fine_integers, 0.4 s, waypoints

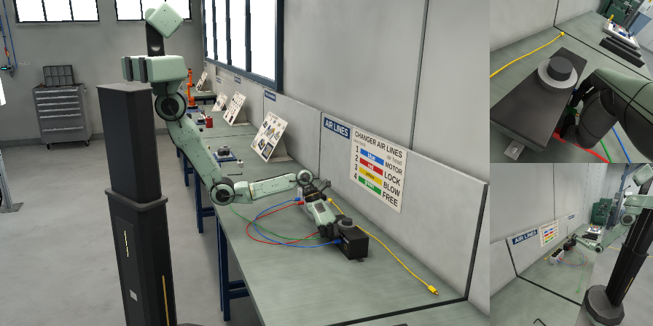R 457 -488 38, 22 -6 -97, -50 -86 -6, 9, tips 23 35 128, 25 72 130, 8 54 76, -14 52 67. Base. Camera -818 -1240 848, 68 66 -32, 69 -73 -3
45720,-48803,3754,30092,-8230,3540,937,2275,3478,12790,2457,7234,13010,810,5418,7565,-1359,5155,6719,0,0,0

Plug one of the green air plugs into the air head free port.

45085,-45458,7330,30325,-7485,3307,741,2172,3680,12904,2365,7433,13026,810,5218,8965,-1359,4855,8019,25,0,1
